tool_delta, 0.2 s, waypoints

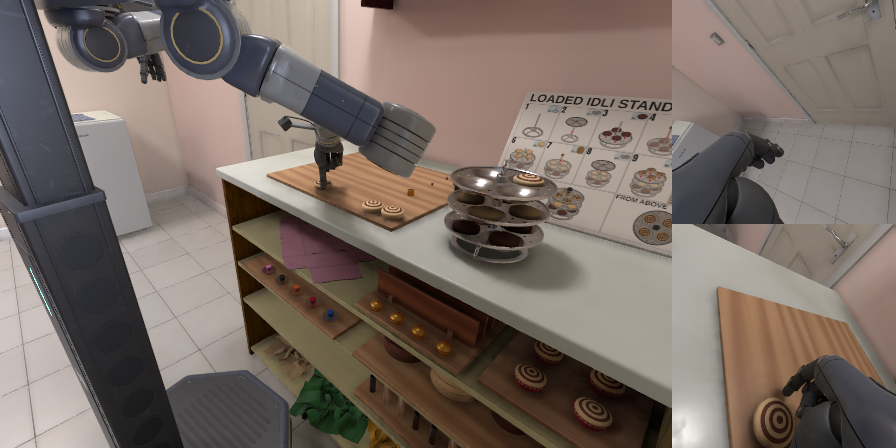R -37 312 921, 0 100 0, -3 0 100, 39, tips 15 10 124, 15 85 126, 7 44 74, -10 40 66, -21 39 59. L -578 63 1189, 0 100 0, -1 0 -100, 96, tips 15 12 123, 21 -106 124, 4 -106 125, -13 -107 122, -28 -104 102. Base. Camera 1230, 0 44 90, 100 1 0

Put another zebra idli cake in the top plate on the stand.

R500499504500500500495t500503500i500496500m500500500r500500499l500500500 L500500500 B500500500
